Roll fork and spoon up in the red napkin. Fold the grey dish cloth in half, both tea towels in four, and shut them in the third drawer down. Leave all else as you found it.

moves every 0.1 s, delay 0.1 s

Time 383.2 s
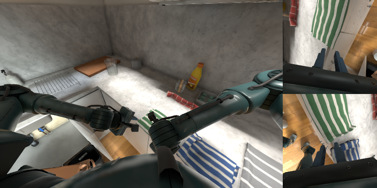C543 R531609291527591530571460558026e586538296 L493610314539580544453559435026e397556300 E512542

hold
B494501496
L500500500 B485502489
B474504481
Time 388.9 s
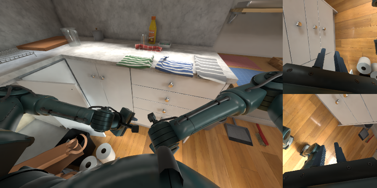C543 R531610291527591530570460558026e585538296 L493612314539581544453559435026e397555300 E512542

R500518500e500519500 L500518500e500519500
R500515500e501517500 L500515500e500518501
R500511500e501514500 L500511500e500514501
R500507500 L500507500e500509500
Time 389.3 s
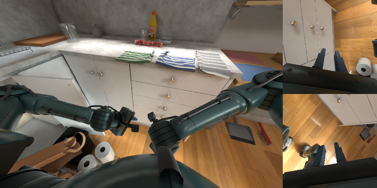C543 R531609291527591530570460558026e586538296 L493610314539581544453559435026e397555300 E512542

L500503500
R500501500
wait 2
R500502501500500500529 L500500501
R502506509502502502500 L499497509502498500500
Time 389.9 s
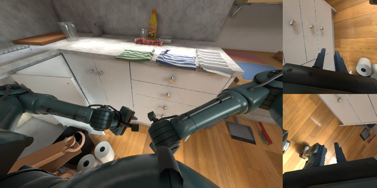C543 R531609291527591530570460558026e586538296 L493610314539581544453559435026e397556300 E512542

R504510517505505504500 L499494517504496501500
R505513522506507505500 L499493522505494501500
R505514523507506506500 L499491523505494500500
R506515525507507506500 L498490524506494500500
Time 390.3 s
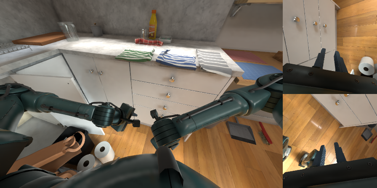C543 R532612297525591534576460552026e589541295 L493608320536579550455561435026e398555301 E512542

R506516526508507507500 L498489524506493501500
R506517528508508507500 L497488526506493501500
R507517530509508507500e510508495 L496485527507493501500
R507517533510509508500 L495484527508492501500e506493506
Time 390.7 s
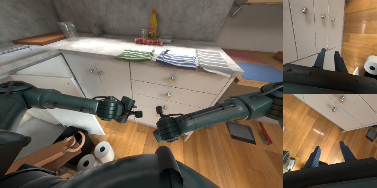C543 R534619308520589541584463539055e594545292 L492603331530575559461566436026e400554302 E512542

R508517535510509508500 L495483527508492501500
R509519536509510508500 L495480527508493499500
R509520535507511508500 L494480527508495497500
R509519536506512508500 L493477526508497495500
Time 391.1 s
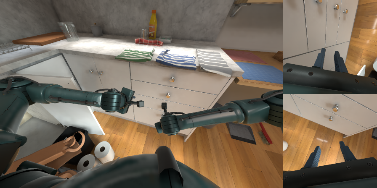C543 R537627323516585550593469522055e598550290 L489596342522568570467573440026e402551304 E512542

R509518536506512508500 L493477525508498494500
R509518536506512507500e496514499 L494476524509499494500
R509517534506511507500e494513500 L493476522508499495500
R508516533506510507500e492513501 L493475521508499495500
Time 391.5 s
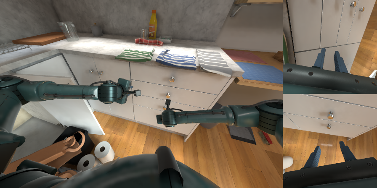C543 R541635338516582554598479503055e597557289 L486586353525557579475582449026e398549302 E512542

R509515531506510506500 L493475519507498495500
R508513530505509506500 L493477517507498495500
R507513527504509506500 L492478516506499495500
R507512526504509505500 L493479514506499496500
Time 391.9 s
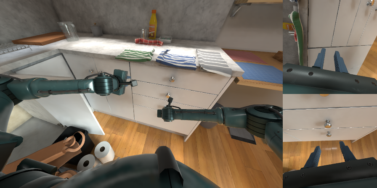C543 R544642354517579559598490485055e593564289 L483574362526545586483589458026e394547298 E512542

R506511524504508505500 L493480512506499496500
R506510523504507504500 L494480511505499496500
R505509521504506504500e488506503 L494482510504499497500
R503506512 L496489506503499498500
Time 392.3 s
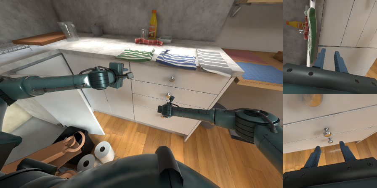C543 R546647364519577561596498473055e588569289 L480566368528536589489593465026e392546297 E512542

R501501504501501501500 L498496502
hold
hold
R501503503
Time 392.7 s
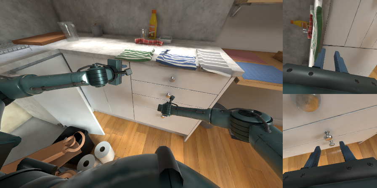C543 R547647366518577561596500471055e588569289 L479564369527534590490594467026e392545296 E512542

R502506506
R502509510
R503512513
R503515515
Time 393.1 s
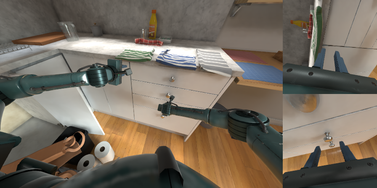C543 R548650369519577561596500471055e585570290 L479564369527534590490594467026e392545296 E512542

R504516516
R504515515
R504513514
R503510511
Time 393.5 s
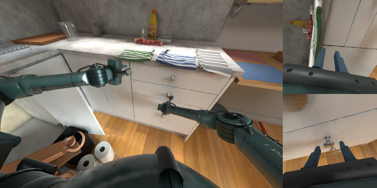C543 R549656375519577561596500471055e578575290 L479564368527534590490594467026e392545296 E512542

R502507508500501500500
R501504504
hold
R500500500
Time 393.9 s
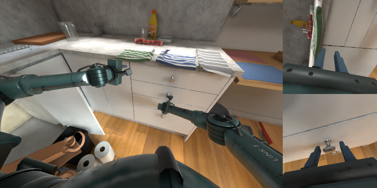C543 R550659379519577561595500470055e572577290 L479564368527534590490594467026e392545296 E512542

hold
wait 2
R500500500500500500460
R500500500500500500460
R500500500500500500460
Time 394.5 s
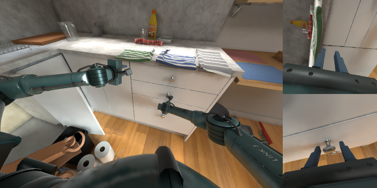C543 R550659379519577561595500470051e572577290 L479564368527534590490594467026e392546296 E512542

R500500500500500500460
R502500500500500500466
hold
hold
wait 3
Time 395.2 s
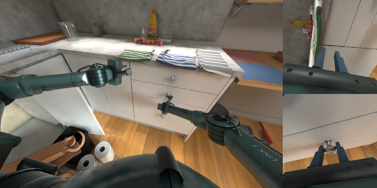C543 R549659379519577561596500471034e571577290 L479564368527534590490594467026e392545296 E512542

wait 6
R501500496
R498500489
R496500483
R494500478
R493501476
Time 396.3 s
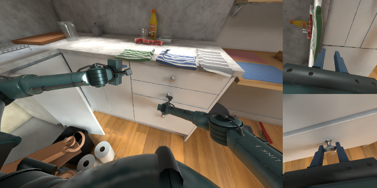C543 R549659376519576562596500471034e574577289 L479564368527535590490594467026e392545296 E512542

R494501477
R495501479
R494501479
R493501477
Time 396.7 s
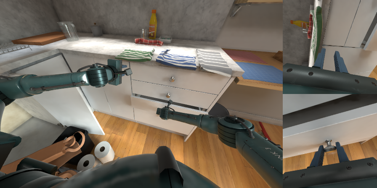C543 R546659367518576562596500471034e581577287 L479564368527534590490594467026e392545296 E512542

R493501476
R492501475
R492501475
R492501474
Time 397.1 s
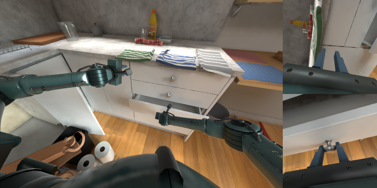C543 R543659356518576562596500471034e587579285 L479564368527534590490594467026e392546296 E512542

R491501473
R491501473
R491502472
R490502472
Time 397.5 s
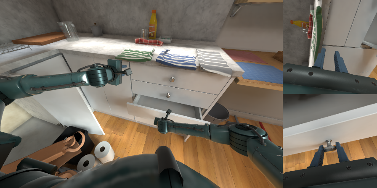C543 R540659346518576562596500471034e589580282 L479564368527534590490594467026e392546296 E512542

R490502473
R490502474
R491502474
R491502475
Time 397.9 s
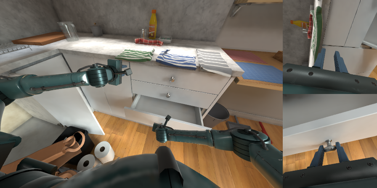C543 R537659335518576563596500471034e591583280 L479564369527534590490594467026e392546296 E512542

R491502476
R491502477
R491502479
R491502480
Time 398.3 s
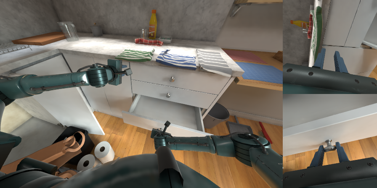C543 R534659325518576563596501471034e592587277 L479564369527534590490594467026e392546296 E512542

R491503480
R491503480499501500500
R491503481
R493503485
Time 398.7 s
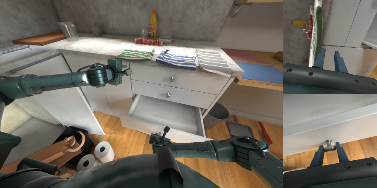C543 R532659318518576563596500471034e591589275 L479564369527534590490594467026e392546296 E512542

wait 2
R497503499
hold
R497503498
R496503496
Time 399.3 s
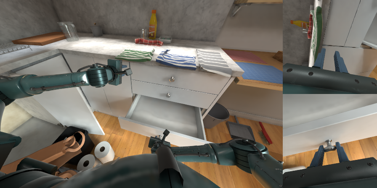C543 R531659315518576563596500471034e591590274 L479564369527534590490594467026e392546296 E512542

R495503494498500500500
R496503494
hold
hold
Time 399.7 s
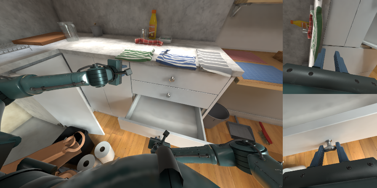C543 R530659313518576563596500471034e591590274 L479564369527534590490594467026e392546296 E512542

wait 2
B499500500
B496500500
B493501500
B491501500
B489501500
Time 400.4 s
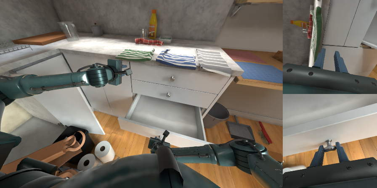C543 R530659313518576563596500471034e591590274 L479564369527534590490594467026e392546296 E512542

B487501500
B486501500
B485501500
B485501500
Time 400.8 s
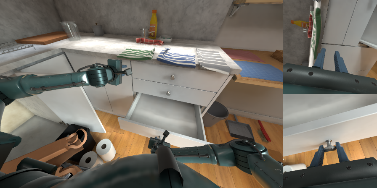C543 R530659313518576563596500471034e591590274 L479564369527534590490594467026e392546296 E512542

B484501500
B484501500
B485501500
B486501500
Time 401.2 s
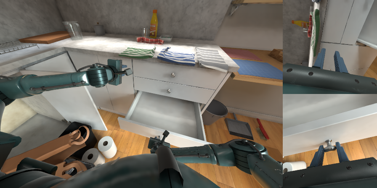C543 R530659313518576563596500471034e591590274 L479564369527534590490594467026e392546296 E512542

B487501500
B489501500
B491501500
B493501500
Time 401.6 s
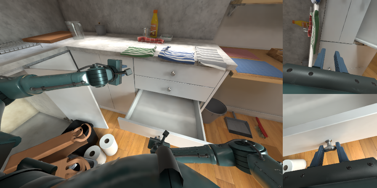C543 R530659313518576563596500471034e591590274 L479564369527534590490594467026e392546296 E512542

B495501500
B497500500
hold
hold
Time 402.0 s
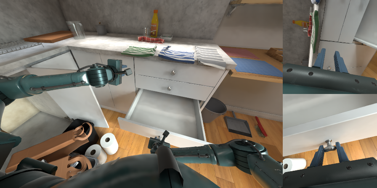C543 R530659313518576563596500471034e591590274 L479564369527534590490594467026e392546296 E512542

hold
R500500500500500500500
B498500500
B495500500
B491501500
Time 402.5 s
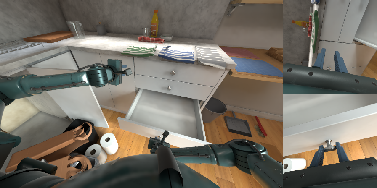C543 R530659313518576563596500471034e591590274 L479564368527534590490594467026e392545296 E512542

B489501500
B487501500
B486501500
B487501500
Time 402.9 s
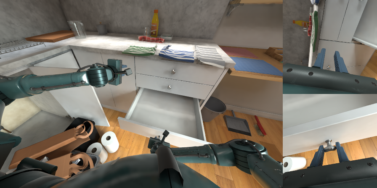C543 R530659313518576563596500471034e591590274 L479564368527534590490594467026e392545296 E512542

B488501500
B491500500
B494500500
hold
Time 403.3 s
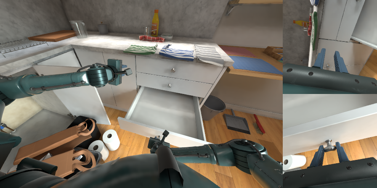C543 R530659313518576563596500471034e591590274 L479564369527534590490594467026e392545296 E512542

hold
hold
hold
hold
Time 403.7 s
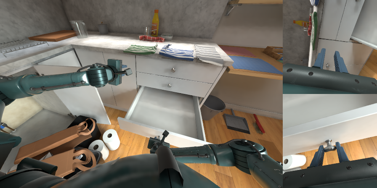C543 R530659313518576563596500471034e590591274 L479564368527534590490594467026e392546296 E512542

R500500500
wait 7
R500500500500500500516
hold
hold
hold
hold
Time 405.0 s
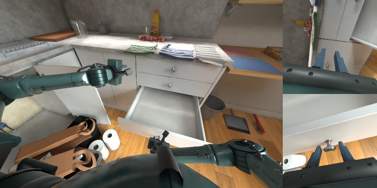C543 R530659313518576563596500471050e590591274 L479564368527534590490594467026e392546296 E512542

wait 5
R501488499500500500492
R501477498499500500500
R502472498
R504472498499499498500e508488506
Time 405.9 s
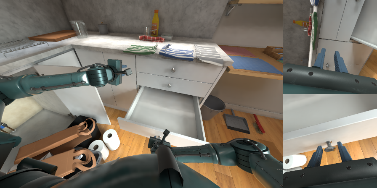C543 R530654313518576562596500471042e592589274 L479564369527534590490594467026e392546296 E512542

R506471499500497496500e507486508
R507470500501495494500e507485508
R509470501502494493500e508484507
R510470501502494493500e509483506
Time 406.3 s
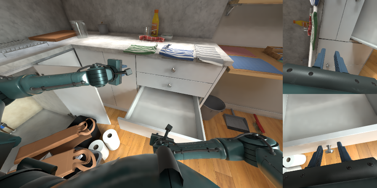C543 R533640312520575564597494477042e596581278 L479564369527534590490594467026e392545296 E512542

R511470502501494493500e510481506
R512470502501494493500e511480505
R513470503502493492500e511480504
R514471504502493491500e512479504
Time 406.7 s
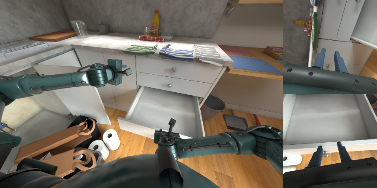C543 R537629313521572567598486484042e600576280 L479564368527534590490594467026e392546296 E512542

R516472505502493489500e511478504
R518471507503493488500e510476503
R520471509503493487500e512474502
R522471512503493486500
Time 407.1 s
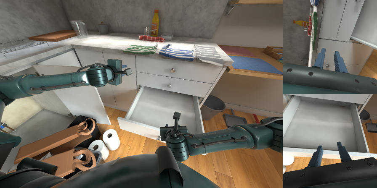C543 R544617315524565572596472494042e605566281 L479564369527534590490594467026e392545296 E512542

R524472514503493486500
R525472515503493487500
R526472517503493487500
R526472519503493486500e517469489
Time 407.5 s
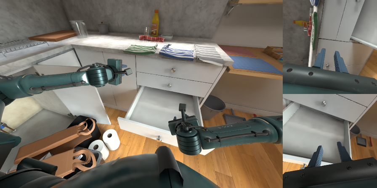C543 R555603322528556578587451503042e614551278 L479563369527534590490594467026e392545296 E512542

R527473521503493486500
R527474522503493486500
R527476522503492486500
R525476522503492486500
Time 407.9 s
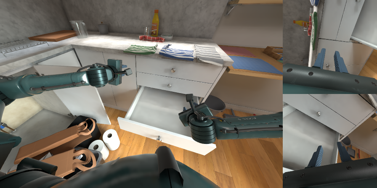C543 R565593330530547583576436509042e619542274 L479564369527534590490594467026e392546296 E512542

R524477522503493486500e511480484
R523478522503493487500
R521479522503494487500
R521480522503496487500
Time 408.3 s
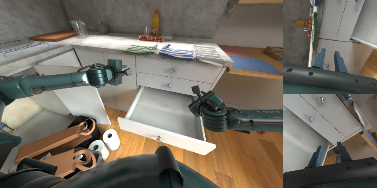C543 R576582341528536589559420514042e626534265 L479564369527534590490594467026e392546296 E512542

R519481522503497487500
R519482521503497487500e501490496
R519483522503498487500e500490498
R518484523503498488500e498491500
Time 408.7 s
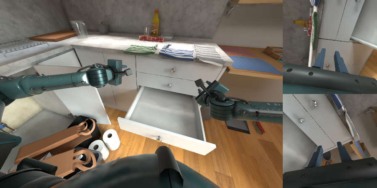C543 R583575350530527592544411512042e626531263 L479564369527534590490594467026e392546296 E512542

R517486523503498488500
R517484522503498488500e500501500
R516486522502498489500e501506500
R516488522502498489500
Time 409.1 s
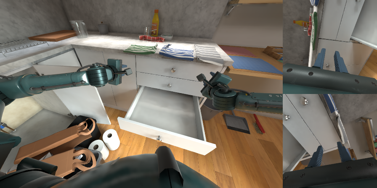C543 R591568360531517594526404509042e626528263 L479564369527534590490594467026e392545296 E512542

R516488523503498489500
R515488523503498489500
R514489523502499489500
R513490521502499490500
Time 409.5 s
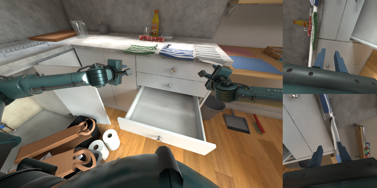C543 R597563370530508595510401505042e625529264 L479564368527534590490594467026e392546296 E512542

R508494513501499494500
hold
hold
hold
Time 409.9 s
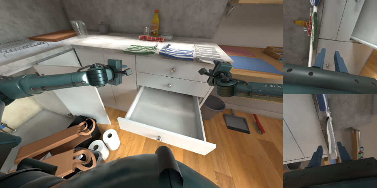C543 R600560376529504595501400504042e624529266 L479564368527534590490594467026e392546296 E512542

hold
R500501502502500500490
R501502503505500499500
R502503505507500498500e497507506
R502503507508500497500e495508509
